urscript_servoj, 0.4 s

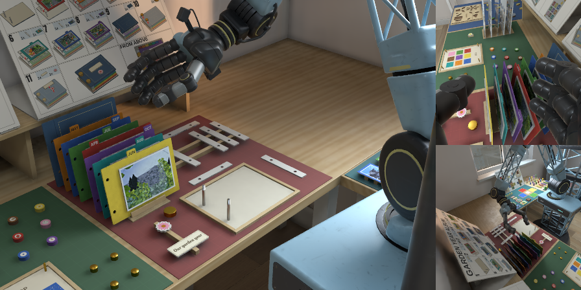R joints 14 26 4 119 69 74 -45, 623 144 223, 5 91 -41, 99 -11 -13, 73, tips 0 -55 176, 30 42 178, 0 42 178, -30 42 178. Torso joints 361. Camera -335 735 747, 68 -54 -50, -62 -78 0
servoj([0.2526, 0.4565, 0.0683, 2.0731, 1.1989, 1.2835, -0.7892])
rq_move(132)
set_thumb([0.000, -0.055, 0.176])
set_index([0.030, 0.042, 0.178])
set_middle([0.000, 0.042, 0.178])
set_ring([-0.030, 0.042, 0.178])
set_torso([0.361])

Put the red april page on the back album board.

servoj([0.4038, 0.6967, 0.0787, 2.0807, 1.3920, 1.4826, -1.0437])
rq_move(175)
set_thumb([0.000, -0.038, 0.176])
set_index([0.030, 0.031, 0.178])
set_middle([0.000, 0.031, 0.178])
set_ring([-0.030, 0.031, 0.178])
